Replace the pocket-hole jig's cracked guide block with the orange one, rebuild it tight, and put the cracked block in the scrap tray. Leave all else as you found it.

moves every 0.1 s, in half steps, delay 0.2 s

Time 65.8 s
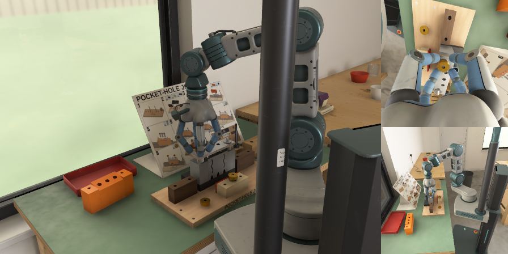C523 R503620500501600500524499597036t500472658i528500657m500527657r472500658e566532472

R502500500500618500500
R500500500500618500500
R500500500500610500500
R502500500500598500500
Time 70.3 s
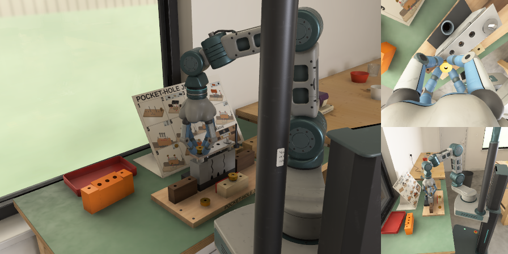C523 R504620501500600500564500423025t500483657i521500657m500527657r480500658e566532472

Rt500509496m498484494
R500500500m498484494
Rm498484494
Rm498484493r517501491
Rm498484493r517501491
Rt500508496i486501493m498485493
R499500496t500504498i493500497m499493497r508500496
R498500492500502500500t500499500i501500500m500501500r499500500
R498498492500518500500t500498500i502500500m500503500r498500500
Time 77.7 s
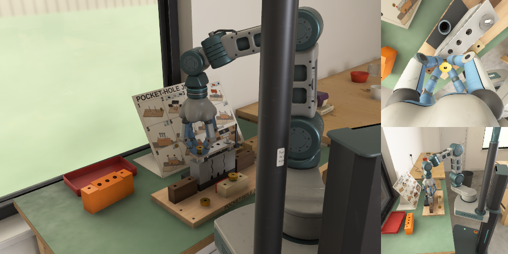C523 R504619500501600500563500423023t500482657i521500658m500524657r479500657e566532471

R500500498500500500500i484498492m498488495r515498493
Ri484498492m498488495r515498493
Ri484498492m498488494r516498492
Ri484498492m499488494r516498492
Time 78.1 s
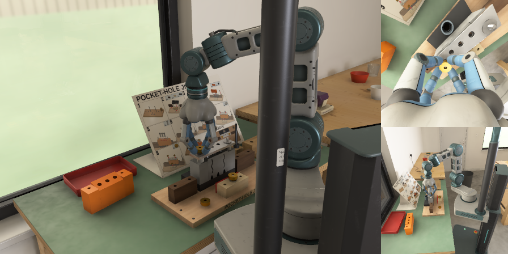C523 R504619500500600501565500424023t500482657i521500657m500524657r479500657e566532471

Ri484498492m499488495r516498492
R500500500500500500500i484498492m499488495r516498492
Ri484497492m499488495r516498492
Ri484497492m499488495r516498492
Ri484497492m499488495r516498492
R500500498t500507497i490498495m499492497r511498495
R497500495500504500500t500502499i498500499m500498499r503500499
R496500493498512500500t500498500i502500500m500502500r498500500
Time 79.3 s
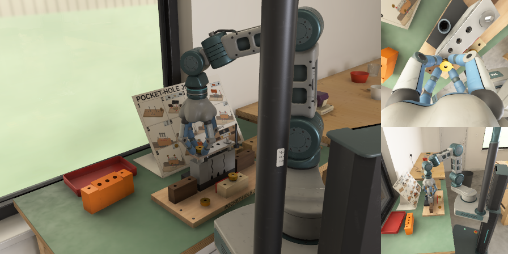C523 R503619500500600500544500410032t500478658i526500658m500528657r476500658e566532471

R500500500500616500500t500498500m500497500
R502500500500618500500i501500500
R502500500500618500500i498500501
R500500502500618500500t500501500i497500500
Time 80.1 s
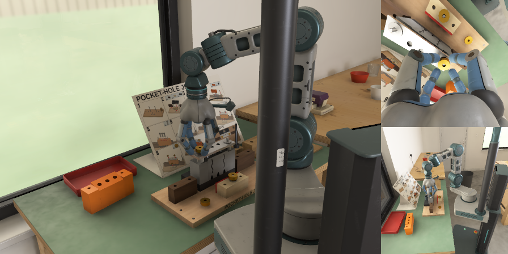C523 R503619500500600500403500477037t500472657i528500657m500528657r473500658e565531470

R500502500500616500500
R500500500500616500500
R500500500500618500500e500500500
R500500500500618500500
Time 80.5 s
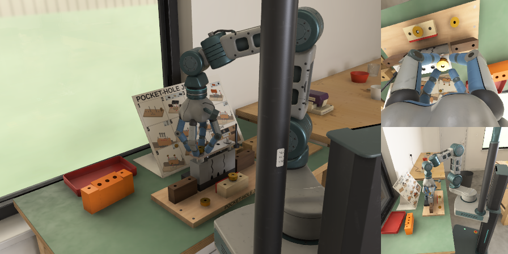C523 R503619500500600500414500550037t500472657i528500658m500528657r473500658e564532469

R502500500500616502500
R500500500500616502500
R500500500500618500500
R500500500500618500500
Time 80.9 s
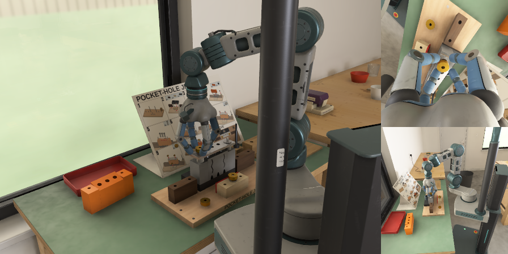C523 R503619500500600501483499598037t500472657i528500658m500528657r472500658e564532468

R500500500500616500500
R500498500500616500500
R500500500500618500500e498500492
R500500500500614500500
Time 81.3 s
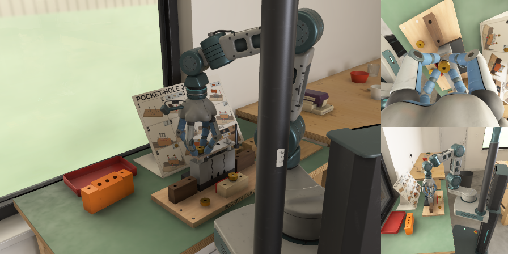C523 R503619500500600500564500577037t500472657i528500658m500528657r472500658e563532466

R500500500500604500500
R500500500502582500500
R500500500502546500500
hold
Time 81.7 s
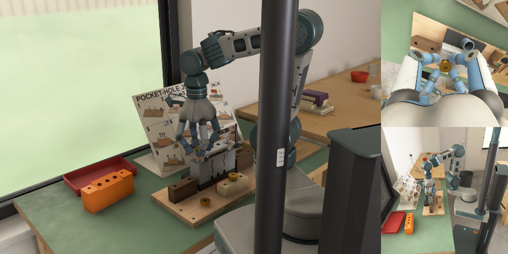C523 R503619500500600500599500513037t500472657i528500658m500528657r472500658e562532464

hold
Rt500502500i497500500m500498500r503500500
Rt500505500i495500500m500495500r505500500
R500500500500496500500i495500500r505500500
R500500500500492500500t500505500i495500500m500501500r505500500
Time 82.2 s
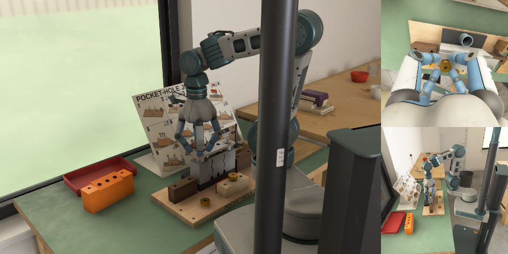C523 R503619500500600501600500506035t500473657i527500658m500527657r473500658e562532463

R498500500500472500500t500505500i495500500m500501500r505500500
R498500500500446500500t500505500i499500500r505500500
R500500500500418500500t500505500r500500499
R502500500498396500500t500505500m500499499
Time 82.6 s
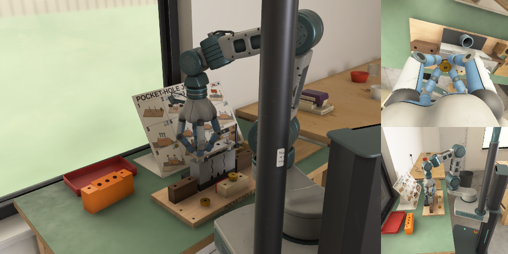C523 R503619499501600501598499521029t500480657i522500658m500528658r478500658e562532464

R502500502498384500500t500501499i496500498m500495498r506500497
R501500504500382500500t500504497i490500496m500490496r514500495
R500500502500382500500t500507495i485500493m500485494r519500492
R498500502500382500500t500510495i485500493m500485494r521500491
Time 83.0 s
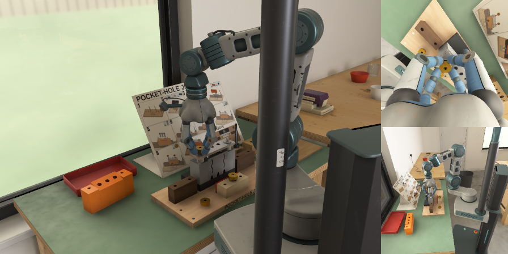C523 R503619499500600500556500583026t500482658i521500657m500527657r477500658e563532466

R499498504500382500500r520500491
R497498505500382502500i487500494
R495498505500384502500
R495498505500384502500m499488495
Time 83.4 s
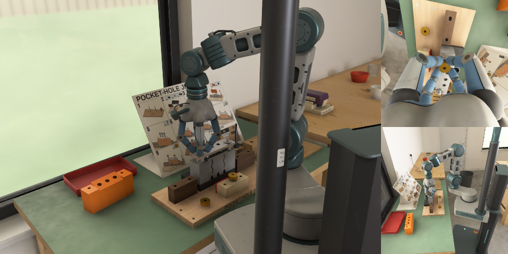C523 R504619499501600500473500596023t500482657i519500657m500524657r477500658e565532468

R493498506500382500500
R491498506500380500500
R489500504500382502500
R488498502498382502500
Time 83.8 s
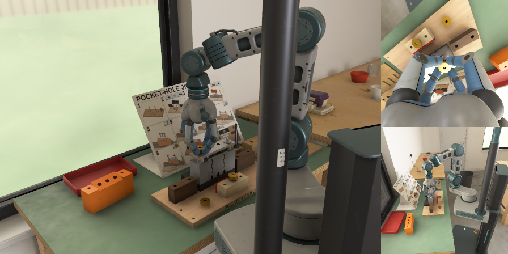C523 R505619499501600500409501542023t500482657i519500657m500524657r478500658e565532469

R488498502500380502500i486499493m499489495r519499491
R486500501500380502500i486499493m499489495r519499491
R485498499500382502500i486499493m498489495r519499491
R485498499500382502500i486499493m498489495r518499491
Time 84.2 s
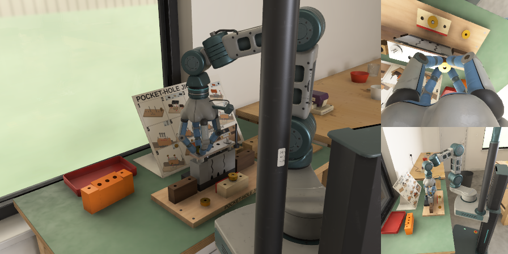C523 R505619500501600500414501448023t500482657i519500657m500523657r478500658e566531470

R487498497500380502500i485498493m498489495r518499491
R487498495500380502500i485498492m498489495r518498491
R489500494498380502500i484498492m498489495r518498492
R489498494498382502500i484498492m498489495r518498492
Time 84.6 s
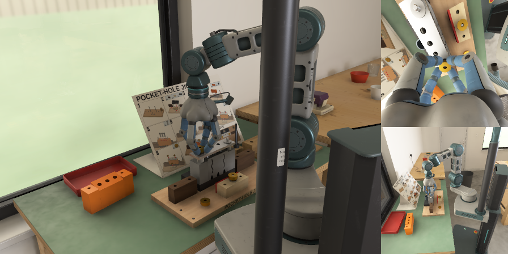C523 R505619500501600500473501404023t500482657i520500657m500524657r479500658e566531471

R491498494500392500500i484498492m498489495r517498492
R493500493500408500500i484498492m498489495r517498492
R494500493500444502500i483498492m499489495r517498492
Ri483498492m499489495r517498492
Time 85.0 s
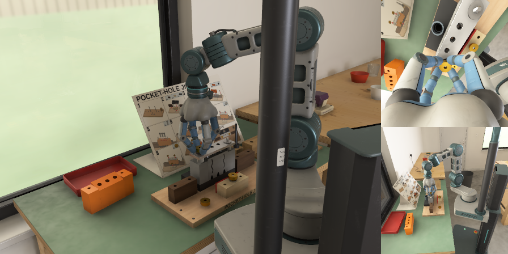C523 R504619500501600500551500414023t500482657i521500657m500524657r480500658e565532471

Ri483498492m499488495r517498492
Ri483497492m499489495r517498492
R500500498500500500500i483497492m499489495r516498492
Ri483497492m499489496r516497492
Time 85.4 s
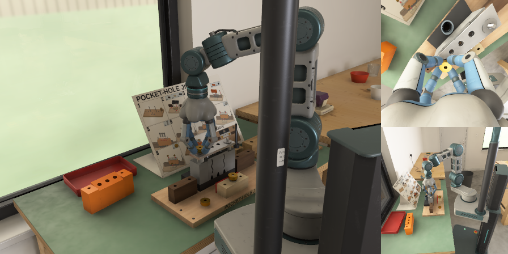C523 R504619500500600501564500423023t500482657i521500657m500524657r480500658e566531471

Ri483497492m499489496r517497492
Ri483497492m499489496r517497492
R500500500i483497492m499488495r517497492
Rt500510495i483497492m499488495r517497492
Ri483497492m499488495r517497492
Ri483497492m499488495r517497492
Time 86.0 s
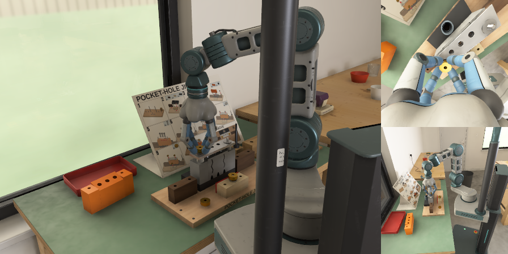C523 R504619500500600501565500424023t500483657i520500657m500524657r479500658e566532471

Rt500509495i484497492m499489495r516497492
R497500496t500504498i492499497m500495498r508499497
R497500495500504500500t500499500i501500500m500501500r499500500
R496500493500520500500t500498500i502500500m500502500r497500500
R496500493500542500500t500496500i504500500m500504500r495500500
R497500496500570500500t500492500i505500499m500507500r493500500
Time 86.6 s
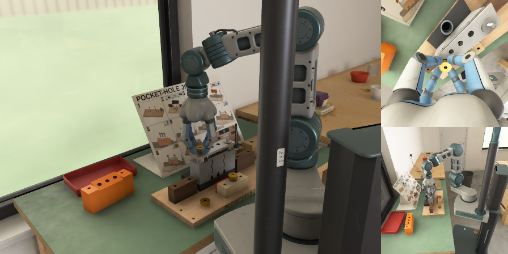C523 R503619500500600501556500417027t500480657i524500658m500526657r478500658e566531471

R500500498500598500500t500491500i504500499m500504500
R500500500500614500500t500494500m500499500r497500499
R500500500500618500500t500498500i501500499
R500500500500618500500i499500500
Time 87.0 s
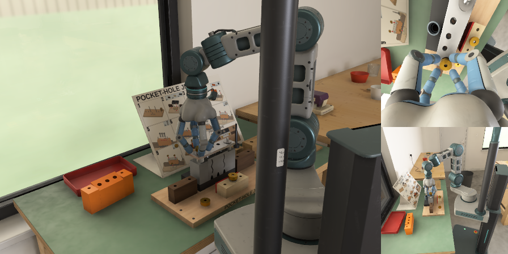C523 R503619499500600501498501400040t500472657i529500657m500530657r472500658e565531470

R500500500500616500500
R500500500500616500500
R500500500500618500500r501500500
R500500500500618500500
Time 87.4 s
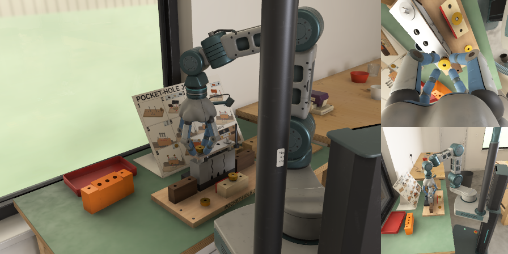C523 R503619499500600501423501437037t500472657i528500657m500528657r472500657e565531470

R500500500500616500500
R500500500500616500500
R500500500500618502500
R500500500500618502500
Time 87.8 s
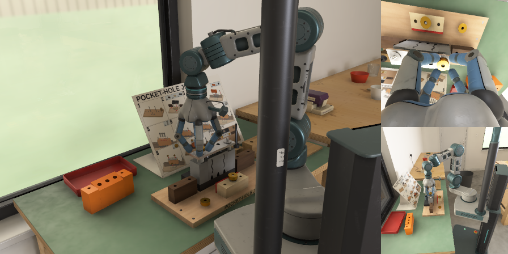C523 R503619499500600500402500518037t500472657i528500657m500528657r473500657e564532468

R500500500500616500500e500500498
R500500500500616500500
R500500502500618500500
R500498500500618500500
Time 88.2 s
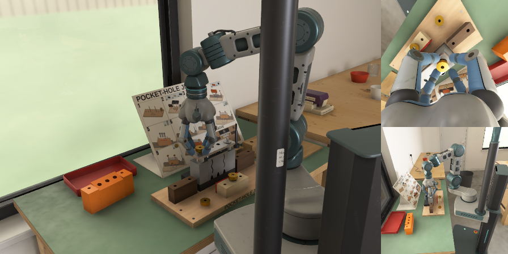C523 R503619499500600501450500587037t500472657i528500657m500528657r473500657e564532467

R500500498500616502500
R500500500500616502500
R500500500500618500500
R500500500500618500500
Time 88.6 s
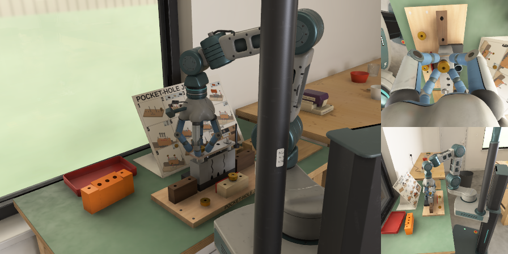C523 R503619499500600500534500594037t500472657i528500657m500528657r472500657e563532464

R500500500500616500500
R500498500500610500500e493502487
R500500500500598500500
R502500500500568500500
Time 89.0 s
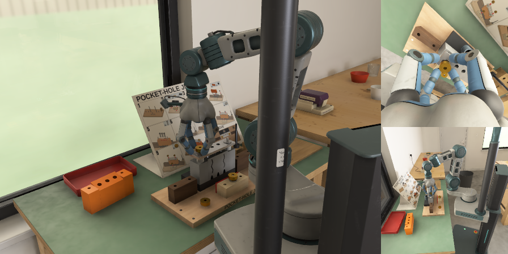C523 R503619499500600500593500537037t500472657i528500657m500528657r472500657e561533461

R500500498500530500500
R500500500
R500500502500500500500
Ri499500500r501500500
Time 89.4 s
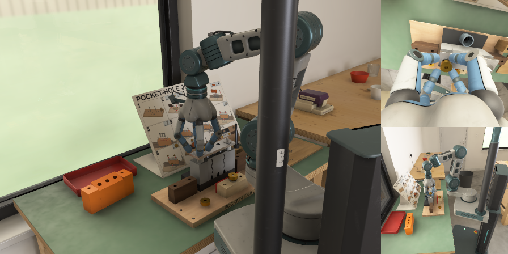C523 R503619499500600500600500506037t500472657i528500657m500528657r472500657e560533460

Rt500504500i495500500m500495500r505500500
hold
R500500500500498500500t500504500i495500500m500501500r505500500
R500500500500496500500t500504500i495500500m500501499r505500500
R500500500500480500500t500504500i499500500r505500500
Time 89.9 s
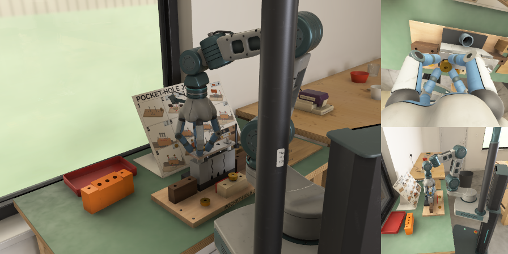C523 R503619499500600500600500507032t500476657i524500658m500526658r477500657e560533460

R500500500500458500500t500504501i500500499r502500500
R500500500500430500500t500504500i501500499r500500499
R500500500500402500500t500505500m500501500r500500499
R500500502500386500500t500506500
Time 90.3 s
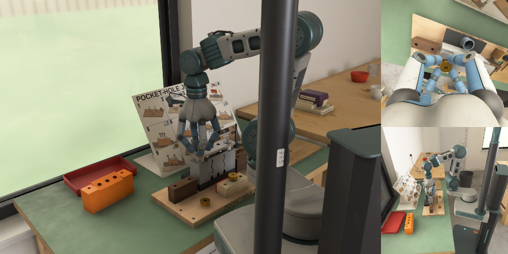C523 R503619499500600500593500536029t500480658i523500657m500528657r478500658e561533461

R500500502500382500500t500505500
R500500502500384500500t500502499i496500499m500496499r507500498
R502500502500384500500t500505496i490500496m500490496r514500494
R501500504500382500500t500509494i485500493m500485494r519500491
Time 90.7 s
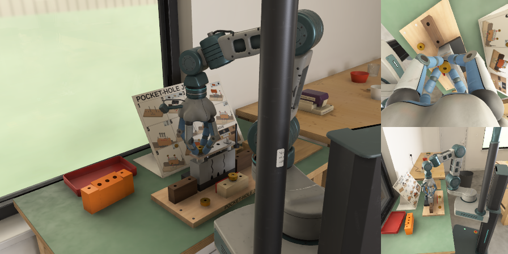C523 R503619499500600500534500594026t500483659i524500657m500528657r475500658e562532464

R499500504500382500500t500510494
R497498505500384502500i490500496
R495498507498384502500i491500496m500489496
R493498507500382502500m500490496
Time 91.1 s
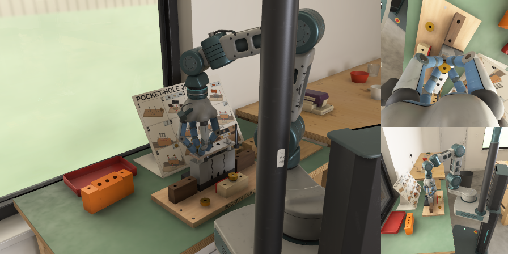C523 R504619499501600500451500587023t500483657i519500655m500525656r477500658e564532466

R491498506500382502500
R491498506500382502500
R489498504500382502500
R488498502500382502500
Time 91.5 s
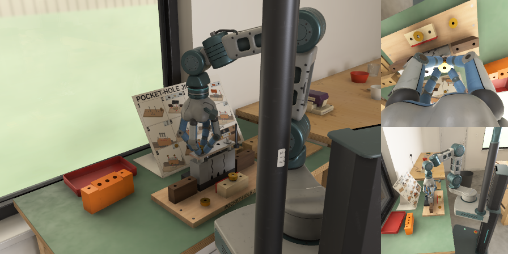C523 R505619499501600500402501519023t500482657i519500656m500524656r478500658e565532468

R486498501500382502500i490499495m499492496r517499492
R486498501500380502500i490499495r516499492
R485498499500380502500i490498495m499492497r516499493
R487498497501382504500i489498495m499492497r515498493
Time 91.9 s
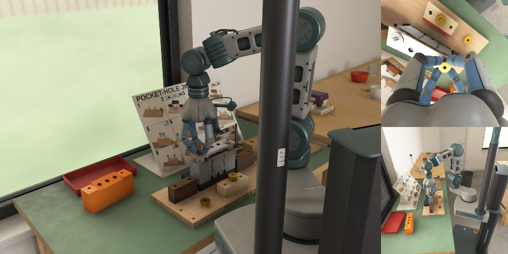C523 R505619500501600500422501438023t500482657i520500656m500524655r478500657e565532470

R487498497501382504500i488498494m499493497r515498493
R489498494500380502500i488498494m499493497r514498493
R489496494500380502500i488498494m499492497r514498493
R491496494500388502500i488497494m499492497r514498493
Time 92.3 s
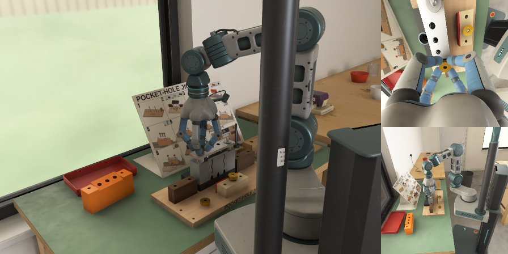C523 R504619500501600500497500400023t500482657i521500656m500524656r479500657e566532470

R493494493500400502500i487497494r514497494
R493494493500430500500t500511495i487497494r514497494
R494494493500468500500t500512494i487497494r514497494
Ri487497493r514497493
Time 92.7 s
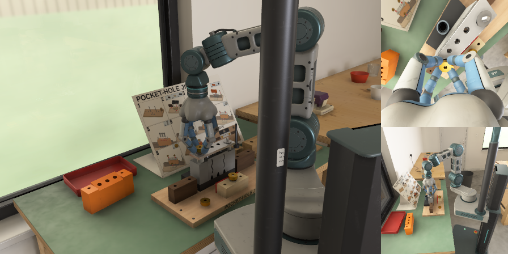C523 R504619500501600500562500421023t500482657i521500656m500524656r479500657e566532471

Ri487497493r514497493
R500500498500500500500t500511495i487497494r514497494
Ri487497494m500492497r514497494
Ri487496494r514497493
Ri487496494r514497493
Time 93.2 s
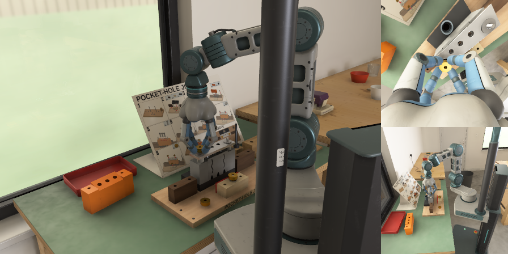C523 R504619500501600501565500424023t500483657i521500656m500524656r479500658e565532471

Ri487496494r514497493
R500500500i487496494r514496493
Ri487496494r514496493
Ri487496494r514496493
Ri487496494r514496493
R500498498t500507497i492497496m500495498r510497496
R497496495500502502500t500502499i498499499m500499499r502499499
R496494493500512502500t500499500i502500500m500502500r498500500
R497496495500532502500t500497500i503500500m500504500r496500500
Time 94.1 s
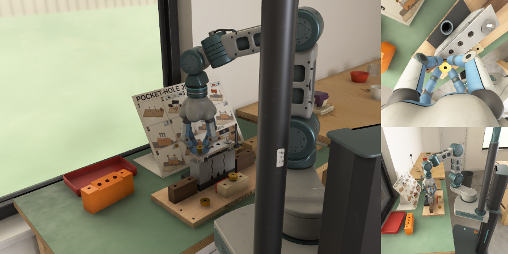C523 R504619500500600501564500423024t500482657i521500656m500525656r479500658e566532471

R497498496500558500500t500492500i505500500m500506501r494500500
R497498496498588500500t500491499i506500500
R498500498500608500500i506500501m500501501
R500500500500616500500t500497500i505500500m500497500
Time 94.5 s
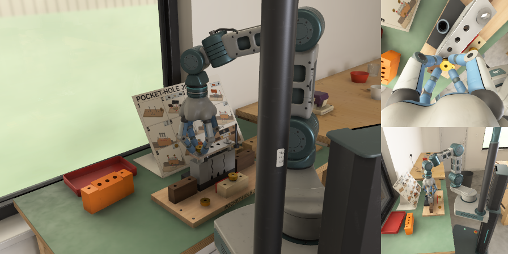C523 R503618500500600501537500407034t500477658i527500657m500529657r475500658e566532470

R502500500500618500500i500500501m500497500
R502500502500618500500i497500500
R500502502500618500500t500501500
R500502500500618500500
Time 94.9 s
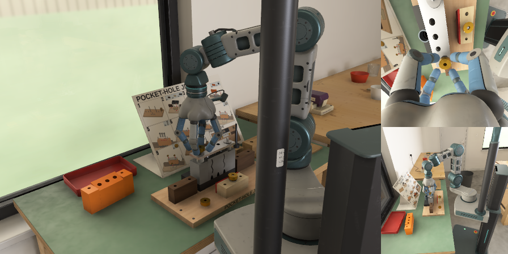C523 R503618499500600501454500411038t500472657i531500658m500528657r473500658e565532469

R500500500500618500500
R500500500500616500500
R500500500500616500500
R498500500500616500500
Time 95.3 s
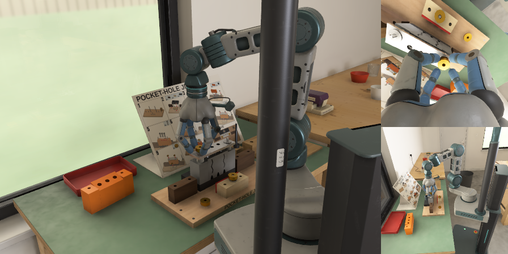C523 R503618500500600501402500478037t500472657i528500657m500528657r472500658e565532468

R500500500500618500500
R500500500500618500500
R500500500500618502500e499500494
R500500500500616502500
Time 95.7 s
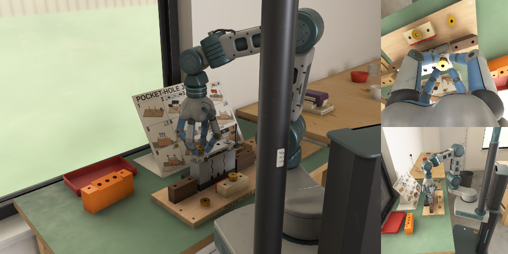C523 R503618500501600500420500560036t500472657i528500657m500528657r472500658e563532466

R502500500500616500500
R500500500500616500500
R500500500500618500500
R502502500500618500500
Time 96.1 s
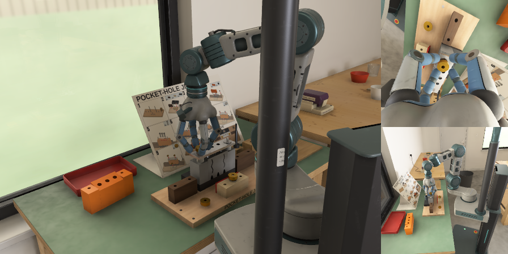C523 R503618500500600500493500600036t500472657i528500657m500528657r472500658e562532464

R500500500500618502500
R500500500500616502500
R500500500500612500500e490504484
R500500500500604500500
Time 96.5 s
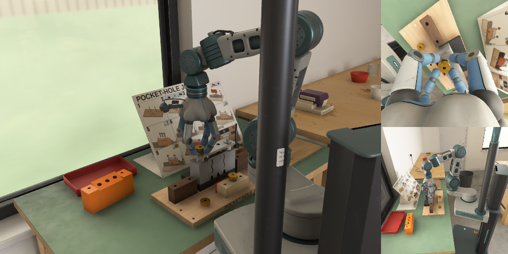C523 R503619500499600500579500561036t500472657i528500657m500528657r472500658e560533459

R500500500500584500500
R500500498500546500500
hold
hold
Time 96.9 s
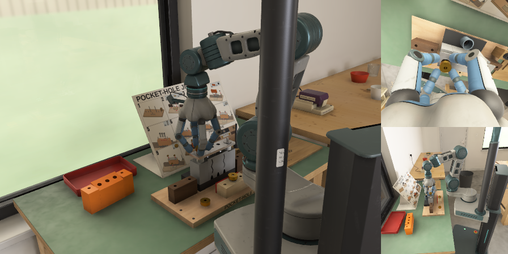C523 R503619499500600500600500507037t500472657i528500657m500528657r472500658e558534456

Rt500502500i498500500m500498500r503500500
Rt500505500i495500500m500495500r506500500
R500500502500496500500
R500500500500492500500t500505500i495500500m500501500r506500500
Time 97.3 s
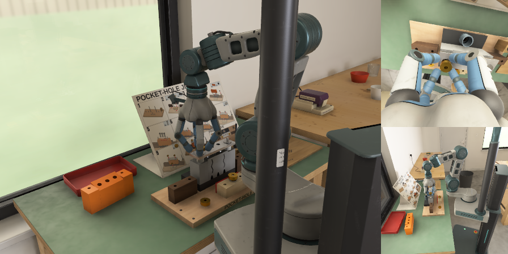C523 R503619499500600500600500506034t500474657i526500657m500527658r474500658e558534456

R500500500500472500500t500505500i495500500r506500500
R498500500500446500500t500505500i501500500r506500500
R500500502500418500500t500505500i501500499r501500499
R502500502500396500500t500505500i501500500
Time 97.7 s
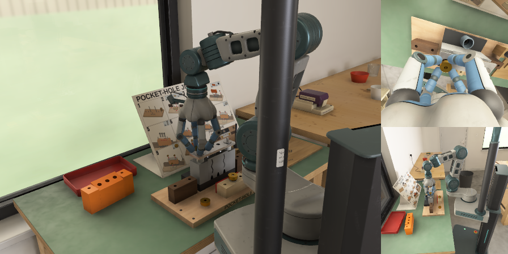C523 R503619499500600500596500527029t500481657i523500658m500529658r479500659e559534457

R501500504500384500500t500501500i498500500m500497499r505500498
R501500504500382500500t500503497i492500497m500492497r513500495
R501500504500382500500t500507495i486500494m500486494r520500491
R499500504500382500500t500510495i485500493m500485494r523500490
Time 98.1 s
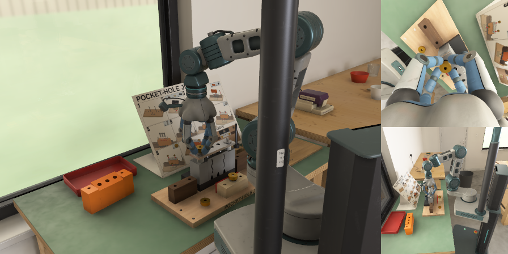C523 R503619499500600500546500589027t500482658i522500657m500528657r477500659e561533461

R497500507500382502500i489500494r521500490
R495500507500382502500i490500495
R495500507500382502500
R493500507500382502500m499487494
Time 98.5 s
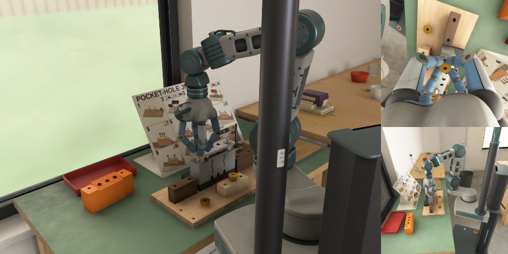C523 R504619499501600500462500593024t500483657i519500656m500526657r478500659e563532464

R491500506500382502500
R489500506500382502500m499487495
R487500505500382502500m499488495
R486500503500382502500m498488495
